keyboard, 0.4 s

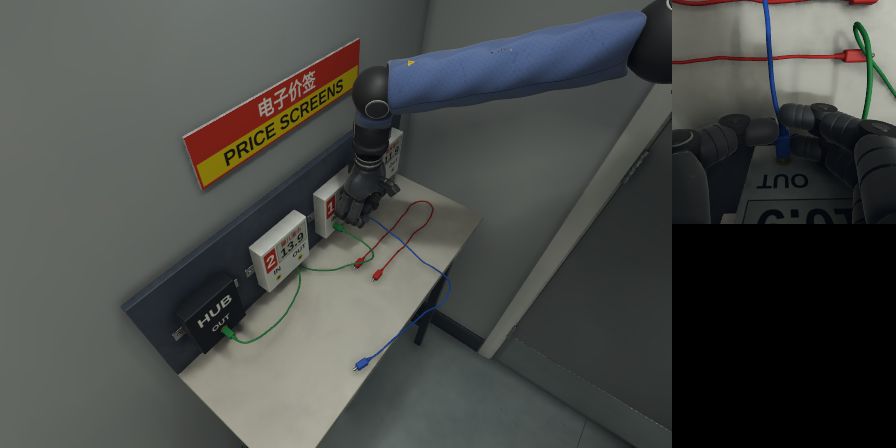R 64 707 656, -3 100 3, -69 0 -72, 3, tips 0 -16 158, 15 4 160, -15 15 161. Camera 1597, 0 75 67, 100 0 0

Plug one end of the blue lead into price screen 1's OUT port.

> a5 w5 q2 x3 thumb 0 2 -1 index 0 -2 -1 middle 0 -2 -1
